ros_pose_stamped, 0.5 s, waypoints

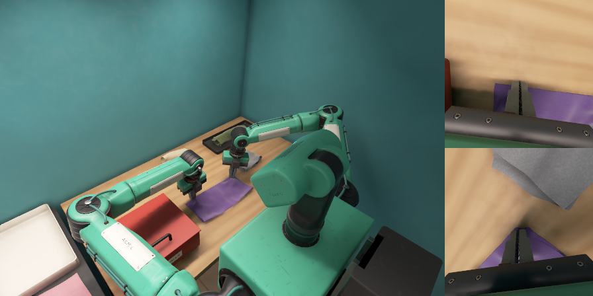R 517 -281 20, 5 10 -99, -67 -74 -11, 3. L 537 -67 22, 11 -7 -99, -4 -100 6, 2. Base. Camera -63 374 841, 56 -56 -61, -69 -72 3
right_pose: {position: {x: 0.5174, y: -0.2810, z: 0.0200}, orientation: {x: -0.932, y: 0.359, z: -0.008, w: 0.055}}
right_gripper: {position: 0.0032}
left_pose: {position: {x: 0.5370, y: -0.0668, z: 0.0218}, orientation: {x: 0.998, y: -0.017, z: 0.053, w: 0.032}}
left_gripper: {position: 0.0021}
base: {forward: 0.0000, left: 0.0000, turn_left: 0.000}

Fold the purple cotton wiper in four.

right_pose: {position: {x: 0.5184, y: -0.2844, z: 0.0208}, orientation: {x: -0.932, y: 0.359, z: -0.010, w: 0.056}}
right_gripper: {position: 0.0303}
left_pose: {position: {x: 0.5366, y: -0.0528, z: 0.0203}, orientation: {x: 0.998, y: -0.017, z: 0.053, w: 0.032}}
left_gripper: {position: 0.0366}
